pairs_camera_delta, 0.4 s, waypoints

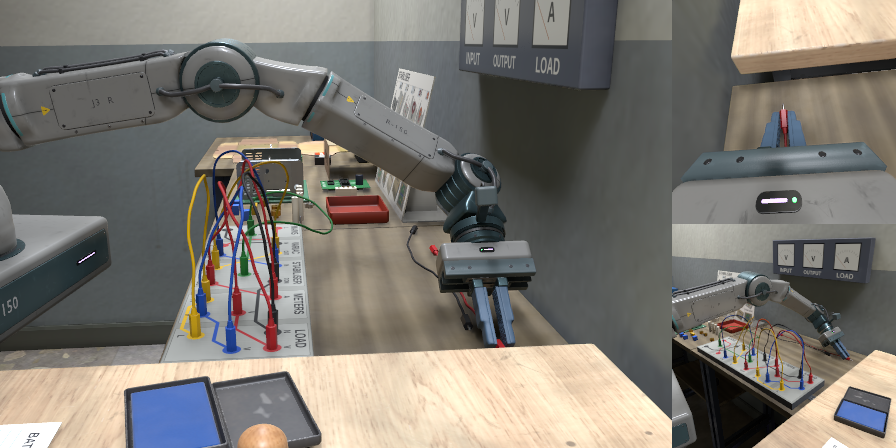R 190 133 786, 5 83 -55, -100 3 -6, 10. Base. Camera 354, -1 -96 -26

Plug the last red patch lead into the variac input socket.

position x=-34 y=-34 z=+15 rotation rx=-0.2 ry=+1.4 rz=+0.3 grip=-10 | base forward=+0 left=+0 turn_left=+0.0
